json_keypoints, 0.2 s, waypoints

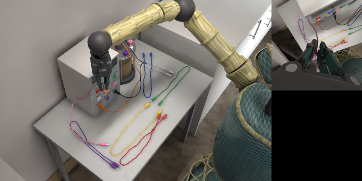R 734 57 346, 0 0 -100, -86 -51 -1, 12. Base. Camera 357 805 1283, 19 -62 -76, -95 -31 2
{"arm": {"points": [733.6, 57.1, 465.6, 747.9, 65.6, 345.7, 720.4, 49.1, 345.6]}, "base": [0.0, 0.0, 0.000]}

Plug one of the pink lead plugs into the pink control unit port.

{"arm": {"points": [718.0, 11.6, 448.4, 728.0, 15.8, 328.5, 708.9, 9.8, 328.3]}, "base": [-0.1, 0.0, 0.000]}
